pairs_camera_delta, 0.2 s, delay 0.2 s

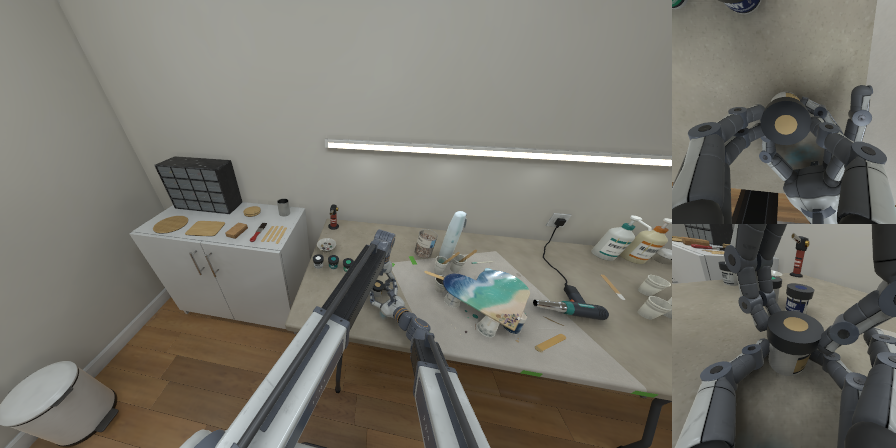R 174 287 960, -41 -29 87, 87 -42 27, 66, tips 0 -22 148, 12 89 138, -12 33 147. L 175 258 950, 0 82 57, 100 4 -6, 45, tips 0 35 145, 12 -28 146, -12 -27 146. Camera 808, 0 -82 -57

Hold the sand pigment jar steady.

R: position x=+0 y=+0 z=+0 rotation rx=-0.1 ry=-0.1 rz=+0.0 grip=-15 thumb thumb_x=+0 thumb_y=+14 thumb_z=-4 index index_x=+0 index_y=+0 index_z=+0 middle middle_x=+0 middle_y=-21 middle_z=-5 | L: position x=+0 y=+5 z=+6 rotation rx=+0.1 ry=+40.5 rz=+28.2 grip=-15 thumb thumb_x=+0 thumb_y=-25 thumb_z=-7 index index_x=+0 index_y=+21 index_z=-6 middle middle_x=+0 middle_y=+20 middle_z=-6
